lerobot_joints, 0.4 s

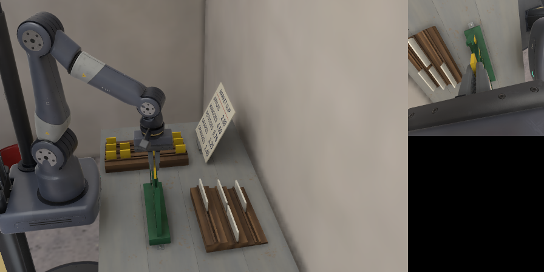R joints 19 9 107 0 64 -107, 357 -101 294, 0 1 -100, -100 4 0, 5. Torso joints 533. Base. Camera 295 -1202 1135, 16 82 -55, 98 -18 2
{"j1.pos": 19.2, "j2.pos": 8.8, "j3.pos": 107.3, "j4.pos": 0.5, "j5.pos": 64.0, "j6.pos": -107.1, "grip.pos": 4, "t1.pos": 533.2, "forward.pos": 0.0, "left.pos": 0.0, "turn_left.pos": 0.0}

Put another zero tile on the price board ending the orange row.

{"j1.pos": 21.2, "j2.pos": 9.7, "j3.pos": 106.5, "j4.pos": 0.0, "j5.pos": 63.7, "j6.pos": -111.4, "grip.pos": 0, "t1.pos": 533.2, "forward.pos": 0.0, "left.pos": 0.0, "turn_left.pos": 0.0}
